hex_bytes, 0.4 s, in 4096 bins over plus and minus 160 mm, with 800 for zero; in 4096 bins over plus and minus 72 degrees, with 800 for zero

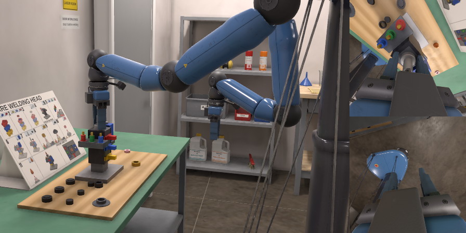R 175 425 1645, 0 100 0, 24 0 97, 53. L -255 337 1414, 1 100 0, -43 0 90, 43. Base. Camera 1395, 1 21 98, 100 -3 0

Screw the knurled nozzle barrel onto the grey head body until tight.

8008008008008008006ED8008007FE7FB80B2C98AF800800800
